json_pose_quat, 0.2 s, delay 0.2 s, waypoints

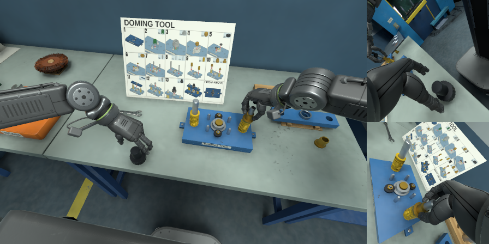R 509 -141 120, 0 0 -100, 79 61 0, 21, tips 13 20 105, 20 54 106, 5 54 106, -8 35 47, -18 35 43. L 356 203 79, 0 0 -100, 13 99 0, 78, tips 12 6 105, 20 -84 106, 6 -84 106, -8 -34 55, -18 -33 50. Base. Head 9 53. Camera 126 12 549, 59 10 -80, 16 -99 0
{"right": {"position": [0.509, -0.141, 0.120], "rotation": [0.002, 0.440, 0.898, 0.000], "gripper": 0.021, "thumb": [0.013, 0.020, 0.105], "index": [0.020, 0.054, 0.106], "middle": [0.005, 0.054, 0.106], "ring": [-0.008, 0.035, 0.047], "little": [-0.018, 0.035, 0.043]}, "left": {"position": [0.356, 0.203, 0.079], "rotation": [0.001, 0.068, 0.998, 0.002], "gripper": 0.078, "thumb": [0.012, 0.006, 0.105], "index": [0.020, -0.084, 0.106], "middle": [0.006, -0.084, 0.106], "ring": [-0.008, -0.034, 0.055], "little": [-0.018, -0.033, 0.050]}, "base": [0.000, 0.000, 0.000], "head": [0.164, 0.930]}

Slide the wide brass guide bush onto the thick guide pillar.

{"right": {"rotation": [0.002, 0.440, 0.898, 0.001], "gripper": 0.042, "thumb": [0.013, 0.012, 0.105], "index": [0.020, 0.065, 0.106], "middle": [0.005, 0.066, 0.106], "ring": [-0.008, 0.034, 0.053], "little": [-0.018, 0.033, 0.048]}, "left": {"rotation": [0.001, 0.066, 0.998, 0.002], "thumb": [0.013, 0.007, 0.105]}, "base": [0.000, 0.000, -0.001]}
